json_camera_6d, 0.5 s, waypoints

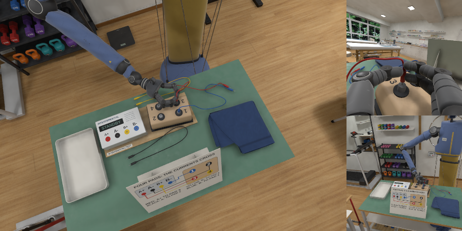R 19 -86 963, 88 45 -16, -48 81 -33, 1, tips 0 -14 158, 15 7 161, -15 12 161. Base. Camera 1047, -3 -30 -95
{"arm": {"position": [0.019, -0.086, 0.963], "rotation": [0.015, -0.365, -0.931, -0.480, 0.814, -0.327], "gripper": 0.001, "thumb": [0.000, -0.014, 0.158], "index": [0.015, 0.007, 0.161], "middle": [-0.015, 0.012, 0.161]}, "base": [0.000, 0.000, 0.000]}

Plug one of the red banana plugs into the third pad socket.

{"arm": {"position": [0.018, -0.083, 0.978], "rotation": [0.016, -0.363, -0.932, -0.480, 0.815, -0.325], "gripper": 0.000, "thumb": [0.000, 0.003, 0.148], "index": [0.015, -0.008, 0.151], "middle": [-0.015, -0.004, 0.152]}, "base": [0.000, 0.000, 0.000]}
